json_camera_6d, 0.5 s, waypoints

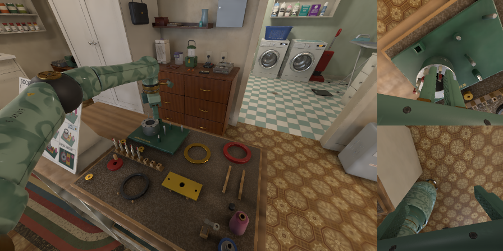R 447 174 162, 0 80 60, 91 25 -33, 110. L -151 -47 657, 0 79 61, 35 57 -74, 14. Base. Camera 469, 0 -80 -60
{"right": {"position": [0.447, 0.174, 0.162], "rotation": [0.412, -0.544, 0.731, 0.911, 0.250, -0.327], "gripper": 0.110}, "left": {"position": [-0.151, -0.047, 0.657], "rotation": [0.936, -0.215, 0.277, 0.351, 0.571, -0.742], "gripper": 0.014}, "base": [0.000, 0.000, 0.000]}

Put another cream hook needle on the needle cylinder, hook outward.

{"right": {"position": [0.447, 0.174, 0.162], "rotation": [0.412, -0.544, 0.731, 0.911, 0.250, -0.327], "gripper": 0.110}, "left": {"position": [-0.160, -0.045, 0.608], "rotation": [0.860, -0.312, 0.404, 0.510, 0.526, -0.681], "gripper": 0.014}, "base": [0.000, 0.000, 0.000]}
